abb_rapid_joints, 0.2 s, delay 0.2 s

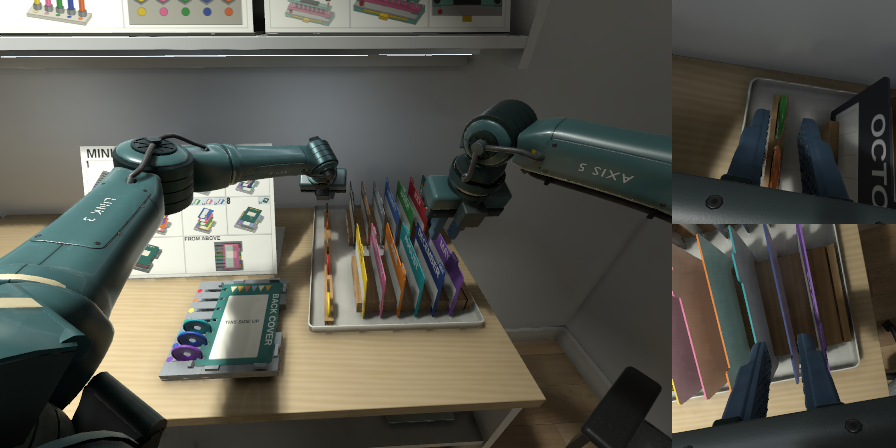R joints 102 5 -96 71 -89 73 38, 557 65 187, 30 16 -94, 50 -87 1, 23. L joints 92 39 -107 60 -117 52 62, 707 392 102, 59 29 -76, 44 -90 0, 24. Torso joints 345. Base. Head 28 35. Camera 107 41 490, 72 38 -57, 47 -88 0
T_ROB_R: MoveAbsJ [102.2,4.8,-96.2,71.4,-89.2,73.3,37.7], vmax, fine, tool0;
T_ROB_R: g_MoveTo 22.6;
T_ROB_L: MoveAbsJ [92.2,39.5,-107.1,60.3,-116.8,52.3,61.9], vmax, fine, tool0;
T_ROB_L: g_MoveTo 24.0;
Set_torso [344.8];
Set_base [0.0,0.0,0.0];
Set_head [28.0,35.1];

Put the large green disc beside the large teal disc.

T_ROB_R: MoveAbsJ [102.1,4.8,-96.2,71.4,-89.2,73.3,37.6], vmax, fine, tool0;
T_ROB_L: MoveAbsJ [90.0,33.6,-106.2,48.7,-115.3,51.7,60.2], vmax, fine, tool0;
Set_base [-0.1,0.0,0.0];
Set_head [27.8,35.1];
